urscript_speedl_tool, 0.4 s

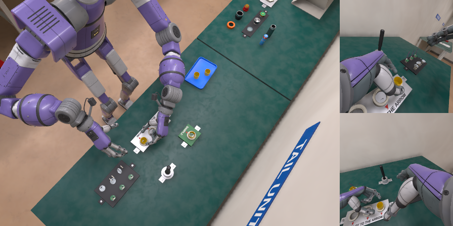R -149 955 274, 58 79 21, 34 0 -94, 96, tips 15 -12 123, 21 106 124, 4 106 125, -13 107 122. L -55 1070 316, -71 64 -28, -37 0 93, 28, tips 15 -17 124, 15 -76 126, 6 -43 74, -10 -40 66. Base. Camera 1128, 4 93 37, 100 -5 0

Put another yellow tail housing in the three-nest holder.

speedl(in_tool([0.000, 0.000, 0.000, 0.00, 0.00, 0.00]), a=5) # right
rq_move(0) # right
set_thumb([0.000, 0.000, 0.000]) # right
set_index([0.000, 0.000, 0.000]) # right
set_middle([0.000, 0.000, 0.000]) # right
set_ring([0.000, 0.000, 0.000]) # right
speedl(in_tool([-0.057, 0.099, -0.197, 0.18, -0.01, -0.15]), a=5) # left
rq_move(181) # left
set_thumb([0.000, 0.000, 0.000]) # left
set_index([0.000, 0.000, 0.000]) # left
set_middle([0.000, 0.000, 0.000]) # left
set_ring([0.000, 0.000, 0.000]) # left
set_base([0.000, 0.000, 0.000])
